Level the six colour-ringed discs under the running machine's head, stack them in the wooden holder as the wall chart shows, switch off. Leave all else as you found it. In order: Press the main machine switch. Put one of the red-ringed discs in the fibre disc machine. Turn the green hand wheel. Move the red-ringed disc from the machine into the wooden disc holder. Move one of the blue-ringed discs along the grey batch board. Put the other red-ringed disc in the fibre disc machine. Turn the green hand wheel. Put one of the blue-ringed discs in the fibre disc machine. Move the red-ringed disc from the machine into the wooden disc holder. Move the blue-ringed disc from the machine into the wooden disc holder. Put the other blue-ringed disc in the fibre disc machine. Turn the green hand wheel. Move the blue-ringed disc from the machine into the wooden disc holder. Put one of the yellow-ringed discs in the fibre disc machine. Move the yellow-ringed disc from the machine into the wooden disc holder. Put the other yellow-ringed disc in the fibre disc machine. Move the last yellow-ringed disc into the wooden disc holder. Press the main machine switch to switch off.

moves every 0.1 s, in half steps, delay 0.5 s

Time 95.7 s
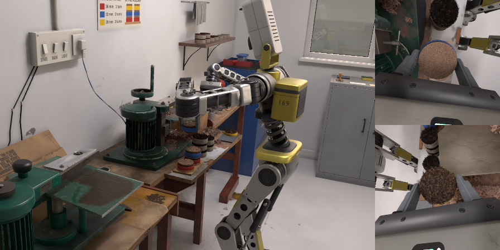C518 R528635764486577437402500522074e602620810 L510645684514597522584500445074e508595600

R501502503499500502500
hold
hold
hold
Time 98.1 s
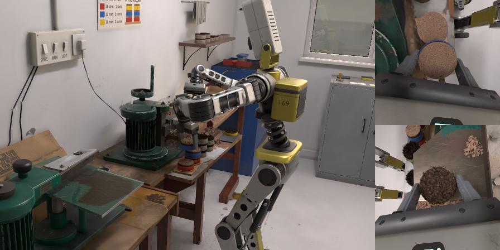C518 R512637758486576437402500522074e586620804 L510658671517597519573500432074e517595591

R500514500 L498546489
R499514502 L500550500
R500514500 L500548500
R500512500 L500532500
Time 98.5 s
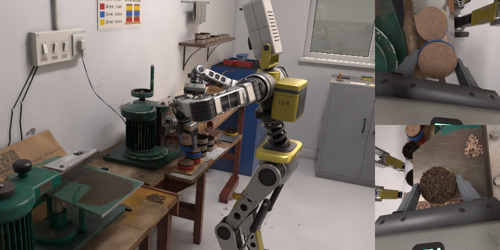C518 R512638758486576437402500522074e586621804 L508660666518597519573500432074e520593588

R500508500500500500510 L500514500500500500525
R500504500 L500504500
hold
hold
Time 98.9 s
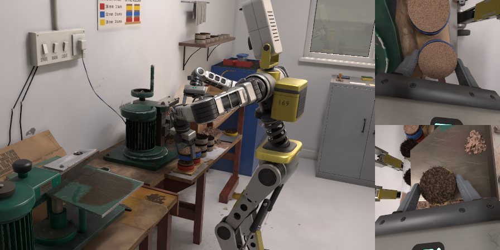C518 R511641758486576437402500522074e587622803 L508671664518597519573500432074e519596589

R500500500497500501500 L500492500
R501498498483500504500 L500456504
R499496497470500507500 L501416510
R498498499464500508500 L502400520
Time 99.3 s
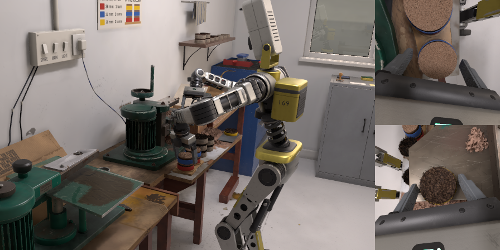C518 R511642758486577437402500522084e587622803 L507673664518597519573500432099e519596589

R498498499464500508500 L502402530
R499498497464500508500 L503404540
R499498497463500510500 L502412542e463490531
R499498497463500510500 L502446527
